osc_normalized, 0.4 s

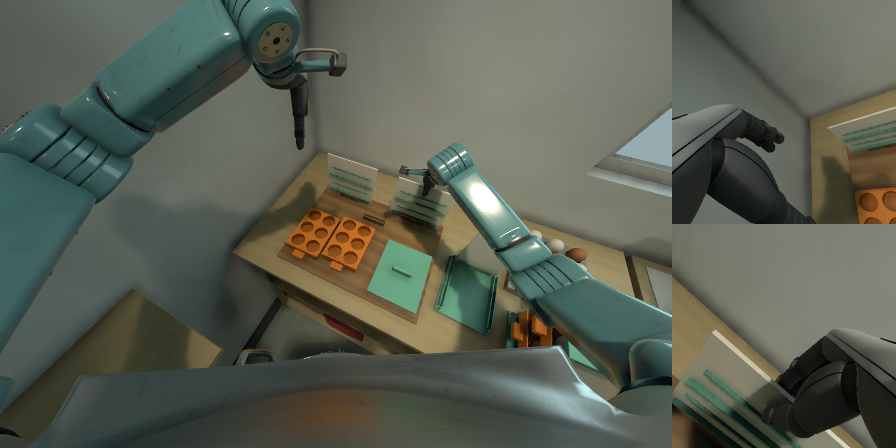R 572 -304 173, 4 -2 -100, 86 -50 5, 4, tips 15 35 125, 21 54 126, 4 54 126. L 544 45 413, 0 0 -100, -100 0 0, 96, tips 15 12 123, 21 -106 124, 4 -106 125. Base. Head -3 55. Camera 110 -4 674, 57 -3 -82, -5 -100 0

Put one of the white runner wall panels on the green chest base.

[0.000, 0.000, 0.008, 0.000, 0.000, 0.000, 1.00, 0.007, 0.080, -0.026, 0.001, -0.012, -0.017, 0.000, -0.027, -0.013, 0.000, 0.000, 0.000, 0.000, 0.000, 0.000, -1.00, 0.000, 0.000, 0.000, 0.000, 0.000, 0.000, 0.000, 0.000, 0.000, 0.000, 0.000, 0.000, 0.000, 0.000]
